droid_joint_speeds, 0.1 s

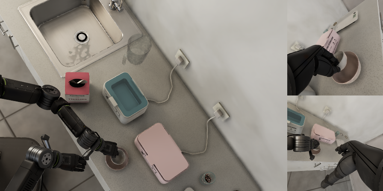R joints 147 37 -116 113 -80 72 -109, 467 -106 373, 0 0 -100, 100 0 0, 81, tips 13 -10 103, 18 89 104, 3 90 105, -11 90 102, -24 88 86. L joints 55 7 -53 78 18 -71 39, 645 -28 87, 17 -4 -99, -96 22 -17, 0, tips 12 -34 104, 18 -44 105, 5 -44 105, -9 -36 47, -18 -35 43. Torso joints 836. Camera 532 -325 1793, 15 33 -93, 99 -1 16

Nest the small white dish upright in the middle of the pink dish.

[-0.01, 0.00, -0.01, 0.01, -0.01, -0.01, 0.01, 0.00, 0.000, 0.000, 0.000, 0.000, 0.000, 0.000, 0.000, 0.000, 0.000, 0.000, 0.000, 0.000, 0.000, 0.000, 0.000, 0.04, 0.04, -0.19, -0.14, 0.13, 0.12, 0.11, 1.00, 0.000, 0.000, 0.000, 0.000, 0.000, 0.000, 0.000, 0.000, 0.000, 0.000, 0.000, 0.000, 0.000, 0.000, 0.000, 0.004]
